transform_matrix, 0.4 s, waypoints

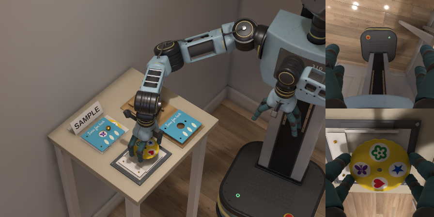R 530 -378 42, 3 0 -100, -98 17 -3, 80, tips 19 -48 131, 19 48 131, -19 48 131, -19 -48 131. L 348 -11 204, 0 0 -100, 0 -100 0, 112, tips 19 66 131, 19 -66 131, -19 -66 131, -19 66 131. Base. Camera 1484 165 1496, -59 -30 -75, -47 88 2
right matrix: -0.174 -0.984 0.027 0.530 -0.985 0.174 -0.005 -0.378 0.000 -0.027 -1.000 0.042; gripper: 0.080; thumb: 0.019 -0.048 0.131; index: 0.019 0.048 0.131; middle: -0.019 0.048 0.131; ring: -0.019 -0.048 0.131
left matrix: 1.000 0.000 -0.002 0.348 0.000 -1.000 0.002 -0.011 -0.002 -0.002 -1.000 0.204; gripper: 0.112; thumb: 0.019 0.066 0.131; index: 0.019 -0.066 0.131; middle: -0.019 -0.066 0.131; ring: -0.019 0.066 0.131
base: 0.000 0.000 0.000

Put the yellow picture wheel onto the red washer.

right matrix: -0.189 -0.981 0.033 0.531 -0.982 0.189 -0.007 -0.378 0.001 -0.034 -0.999 0.038; gripper: 0.065; thumb: 0.019 -0.042 0.132; index: 0.019 0.038 0.132; middle: -0.019 0.037 0.132; ring: -0.019 -0.037 0.132
left matrix: 1.000 0.000 -0.003 0.348 0.001 -1.000 0.002 -0.011 -0.003 -0.002 -1.000 0.203
